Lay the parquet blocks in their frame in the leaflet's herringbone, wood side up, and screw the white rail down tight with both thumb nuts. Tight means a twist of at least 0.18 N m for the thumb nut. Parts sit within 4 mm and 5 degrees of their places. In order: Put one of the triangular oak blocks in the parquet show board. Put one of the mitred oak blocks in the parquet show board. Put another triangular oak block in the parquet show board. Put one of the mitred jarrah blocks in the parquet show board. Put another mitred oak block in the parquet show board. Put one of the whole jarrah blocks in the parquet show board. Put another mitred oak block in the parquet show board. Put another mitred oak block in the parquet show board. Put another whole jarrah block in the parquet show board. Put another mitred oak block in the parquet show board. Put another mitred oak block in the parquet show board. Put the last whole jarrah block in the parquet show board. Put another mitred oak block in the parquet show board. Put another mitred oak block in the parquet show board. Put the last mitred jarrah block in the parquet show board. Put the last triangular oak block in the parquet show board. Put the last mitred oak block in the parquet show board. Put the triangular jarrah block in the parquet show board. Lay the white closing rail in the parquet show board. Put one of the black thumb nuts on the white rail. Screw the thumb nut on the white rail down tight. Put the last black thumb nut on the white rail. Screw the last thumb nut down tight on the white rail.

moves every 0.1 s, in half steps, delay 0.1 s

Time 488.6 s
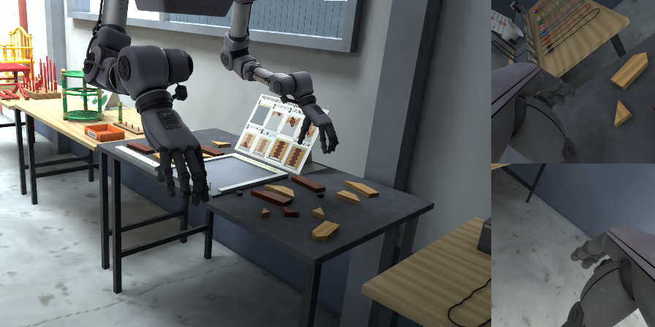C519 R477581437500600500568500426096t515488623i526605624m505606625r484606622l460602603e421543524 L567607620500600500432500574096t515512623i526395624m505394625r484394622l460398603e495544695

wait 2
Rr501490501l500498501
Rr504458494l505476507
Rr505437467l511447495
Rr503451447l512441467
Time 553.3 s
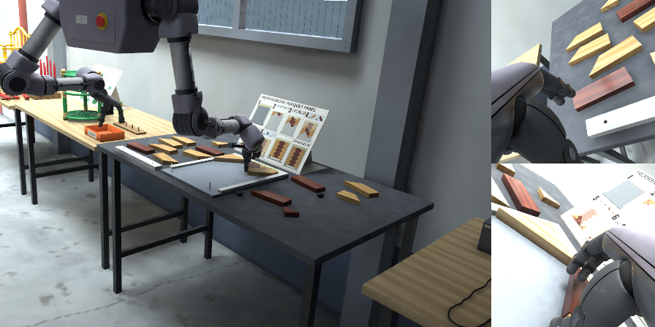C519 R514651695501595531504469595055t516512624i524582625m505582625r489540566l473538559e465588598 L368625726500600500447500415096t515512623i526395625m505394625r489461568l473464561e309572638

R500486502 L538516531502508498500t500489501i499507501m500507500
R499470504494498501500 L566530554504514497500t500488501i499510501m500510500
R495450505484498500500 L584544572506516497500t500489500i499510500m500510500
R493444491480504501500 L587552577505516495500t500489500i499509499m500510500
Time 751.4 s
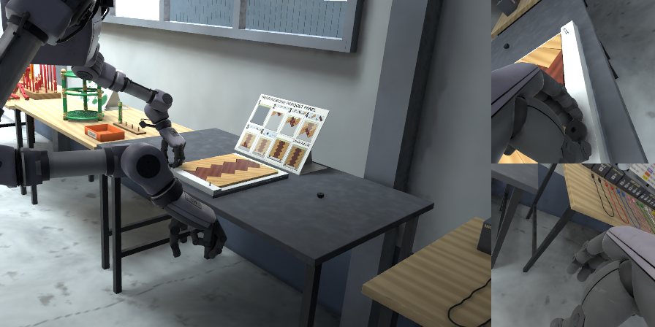C519 R483625459500600500598500522056t515511624i524582625m505582625r489540566l473538559e381571432 L440649674498600500408499540029t516475624i522432626m505431626r488458556l472460551e367554646

L500500500500430498500r500501505l501502505
L500500500502434498500r500501505l501502505
L500500500502438498500r500501505l500501504
L504500499502442498500t499500500m500501500r500501505l500500503
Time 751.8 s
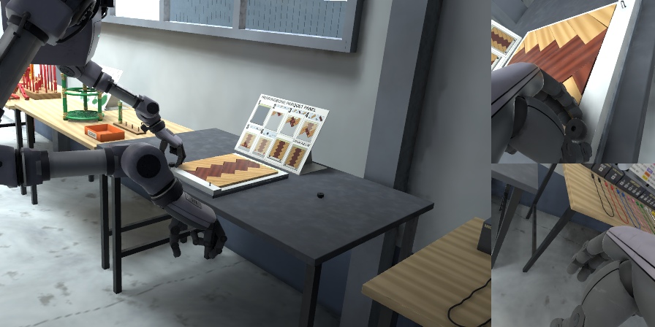C519 R483624459500600500598500521056t515511624i524582625m505582625r489540566l473538559e381571433 L440649673499600499400499492030t516475624i522431626m505430626r489459562l473463557e357554641

L504500499504442497500
L502500500504438499500l500500501
L500502500502432500500l500500501
L500502502502428500500
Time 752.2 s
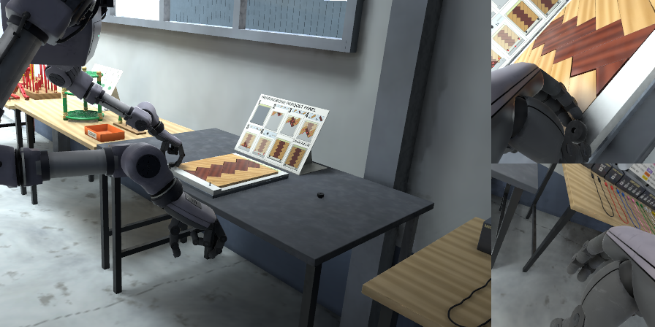C519 R483624459500600500598500521056t515511624i524582625m505582625r489540566l473538559e381571433 L440649673499600499415499448029t515475624i522431626m505431626r489460566l473463559e354562631

L500502502504416499500
L502500502504398499500
L502500502502386500500
L502500502502384502500
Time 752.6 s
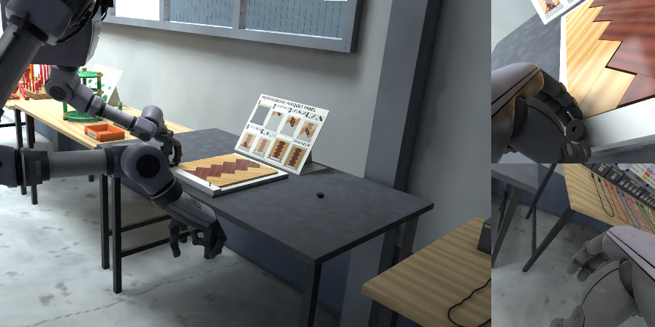C519 R483624459500600500598500521056t515511624i524582625m505582625r489540566l473538559e381572433 L440649673501600499470499405029t515475624i522431626m505431626r489460566l473463560e361574619

L501500504503386504500
L500500502503384504500
L500498502503382504500
L500498500500386502500i500502500m500501500
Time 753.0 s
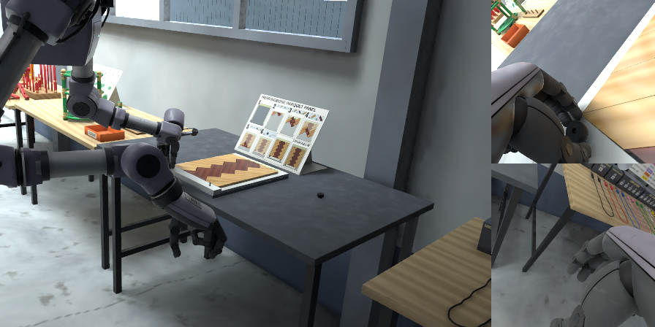C519 R483624459500600500598500521056t515511624i524582625m505582625r489540566l473538559e381572433 L440649674501600500552499414029t515475624i522431626m505431626r489460566l473463560e382582614

L500498500500384502500t500496500i500505500m500505500
L498498502499386504500t500495500i499506500m500506500
L500498502499418504500t500495500i499506500m500506500
L500496500501474504500t500499499i500502499m500502499
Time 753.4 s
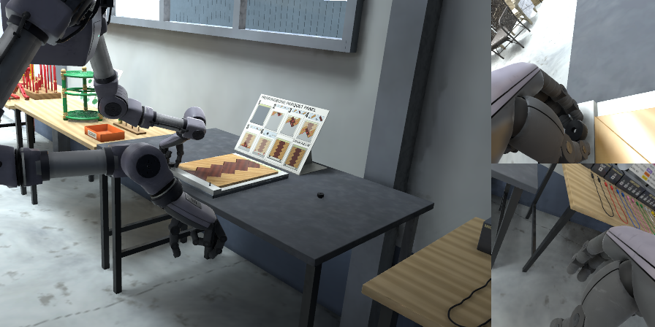C519 R483624459500600500598500521056t515511624i524582625m505582625r489540566l473538559e381571433 L441649674501600500597499474021t515472625i522436626m505435627r489460566l473463560e402579619

L498500498500532502500t501495498i500504498m500505497r500500499l500500499
L500500498498580502500t501489497i500505498m500506497r500500497l500500497
L500500498500606502500t501486496i499507498m500507497
L500500498500614500500r500500497l500500497
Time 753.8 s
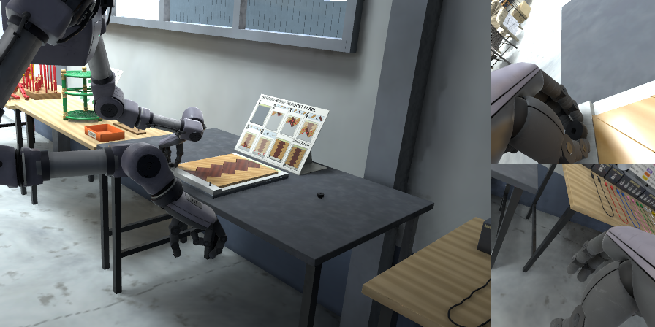C519 R483624459500600500598500521056t515511624i524582625m505582625r489540566l473538559e381571432 L441649674500600500574500433019t516470624i522437625m505437625r489460563l473463557e391582614

L498498498500618500500r500500497
L498498500500616500500t500488497l500500498
L498500498500618500500r500500497l500500498
L498500500500616498500
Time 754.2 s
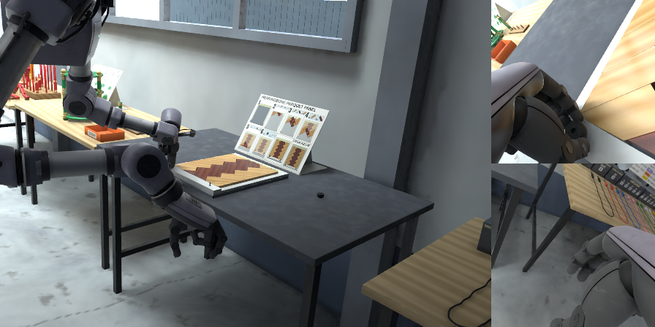C519 R483624459500600500598500522056t515511624i524582625m505582625r489540566l473538559e381571432 L441649674499600500497500400018t516470624i522437625m505437625r489460560l473463554e368578615

L498498498500616498500r500499497l500499498
L496500499500616498500
L496500501500606498500
L496498501500586498500t499488496r500499499l500499499
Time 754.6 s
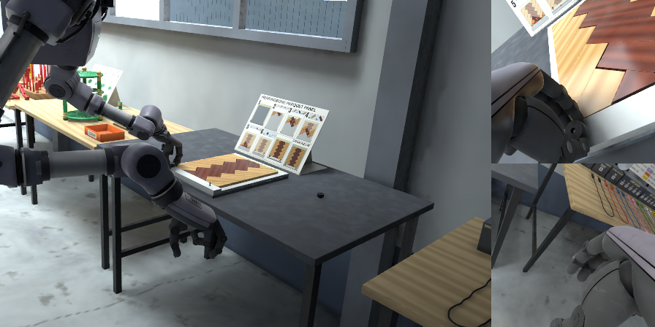C519 R483625459500600500598500522056t515511624i524582625m505582625r489540566l473538559e381571432 L440649673499600500424500434018t515470624i522437625m505437625r488459557l473462553e355566627

L498500500500572498500
L498500500500570500500
L496500503498564500500r500499499l500499499
L496500503498558500500
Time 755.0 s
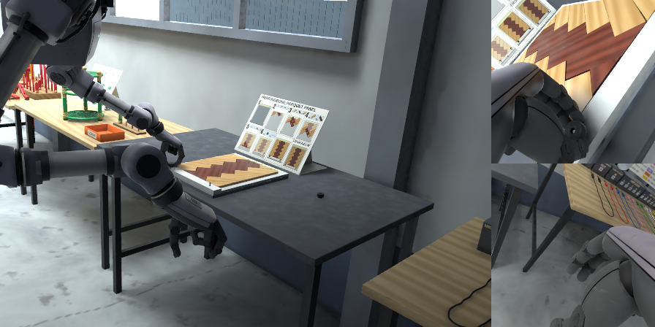C519 R483624459500600500598500521056t515511624i524582625m505582625r489540566l473538559e381571433 L440649673500600500402500479018t514470623i522437625m505436625r488458556l472461552e355557637

L496500503500558502500
L496500503500562502500
L498500502498568502500
L498498502498576500500
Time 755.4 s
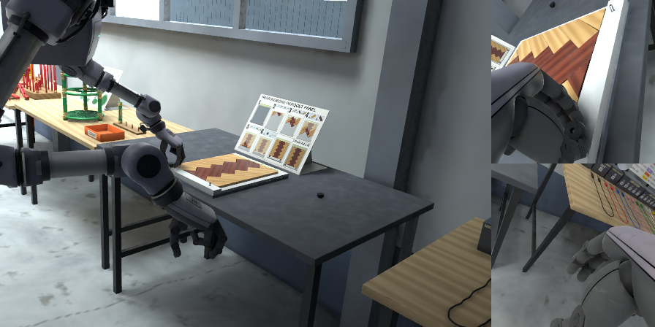C519 R483624459500600500598500521056t515511624i524582625m505582625r489540566l473538559e381571433 L440649673499600501403499524018t514470623i522437625m505436625r488457556l472460551e363553645

L498498502498584500500
L499500504498598500500
L500498502498594500500
L500498502498556500500
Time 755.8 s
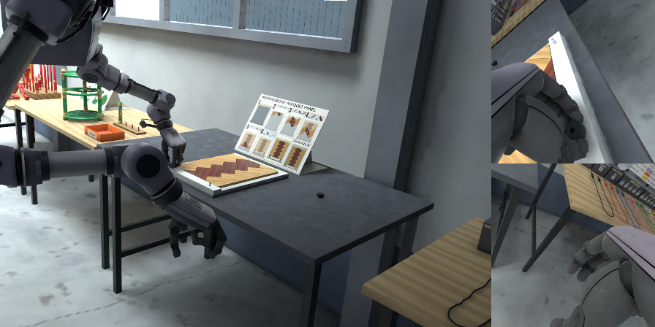C519 R483624459500600500598500521056t515511624i524582625m505582625r489540566l473538559e381572433 L440649673501600500438500578018t514470623i522438625m505437625r488457556l472460551e379559645

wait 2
Lt501491498i500504499m500505499
Lm500504499
hold
L500498502
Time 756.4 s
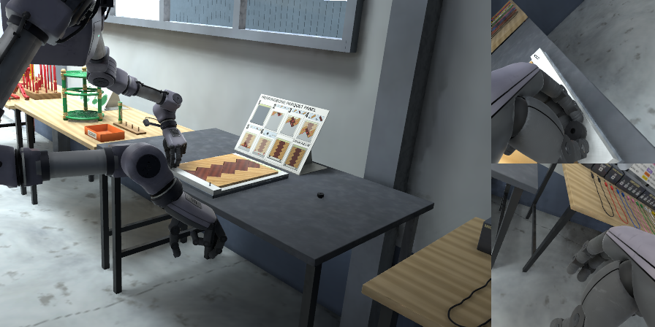C519 R483624459500600500598500521056t515511624i524582625m505582625r489540566l473538559e381571433 L440649674500600500444500583019t515470624i522437625m505436626r488457556l472460551e383560644

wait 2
L501500504502548500500
L501500504502596500500
L503500504500614502500i500507498m500507497
L502498502500608502500t500490498i499508498m500508497
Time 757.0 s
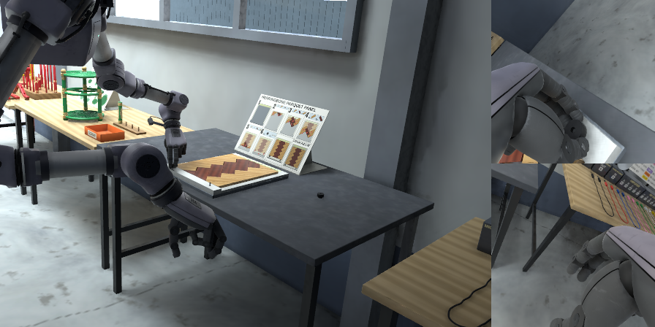C519 R483624459500600500598500521056t515511624i524582625m505582625r489540566l473538559e381572433 L440649674501600500484500599019t515469624i522436625m505435626r488457555l472460551e401564641

L502498500500570502500t500489497i499509497
L502498500501526504500
Li499507498
L500498502500502502500t499490497i500506499m500506498
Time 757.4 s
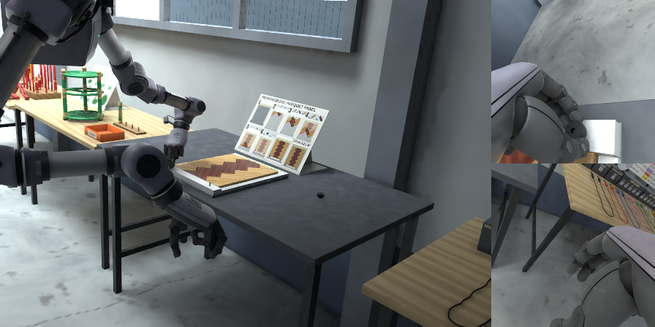C519 R483624459500600500598500521056t515511624i524582625m505582625r489540566l473538559e381572433 L440649674500600500525500597018t515470624i522437625m505437625r488457555l472460551e411564638

Lt499492498i500505499m500504499
Lm500505498
L502500500500498500500t500494499i500504499m500504499
L502500500500492500500t500498500i500501500m500501500
